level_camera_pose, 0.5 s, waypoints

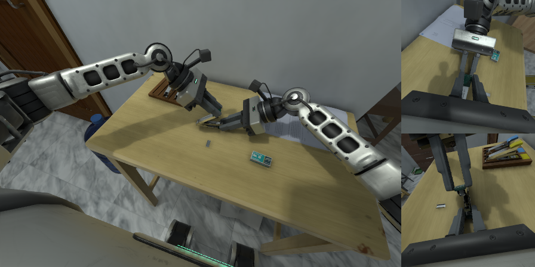R 77 403 349, -81 57 14, 17 0 99, 18. L 48 342 354, 72 68 -13, -17 0 -99, 19. Base. Head 18 52. Camera 419, 0 79 61, 100 0 0
R519601337419557514517500599018 L512586338572568487483500401019 B500500500 E500500

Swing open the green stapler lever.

R519601337419558514517500599013 L493581342576564487483500401018
